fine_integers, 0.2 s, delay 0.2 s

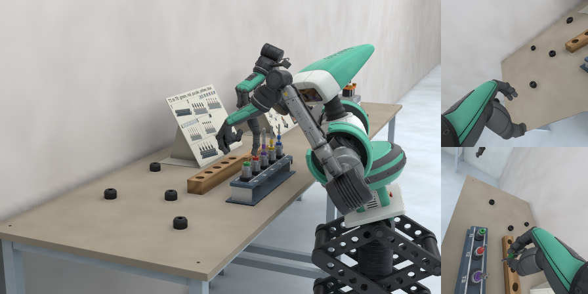R 412 -60 1066, 0 -1 -100, 71 71 -1, 5, tips 15 35 124, 24 55 126, 7 55 125, -10 42 56, -22 41 51. L 362 426 1059, 0 -1 -100, -100 9 0, 60, tips 15 -9 124, 24 -84 125, 7 -84 125, -10 -41 66, -22 -39 60. Base. Camera 87 2038 1473, 19 -95 -24, -98 -20 0
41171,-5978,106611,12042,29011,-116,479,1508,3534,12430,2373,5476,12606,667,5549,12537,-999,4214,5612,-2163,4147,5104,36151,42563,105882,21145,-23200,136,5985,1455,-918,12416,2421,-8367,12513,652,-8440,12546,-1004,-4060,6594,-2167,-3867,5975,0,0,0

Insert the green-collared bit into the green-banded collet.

40194,3811,105935,8826,30154,48,0,1605,4752,12046,2216,4823,12381,626,4980,12262,-1048,4167,5660,-2095,4063,5177,36144,42551,105862,21139,-23195,141,5987,1462,-950,12413,2420,-8382,12513,655,-8455,12549,-1007,-4062,6590,-2141,-3861,5978,-2,-1,0
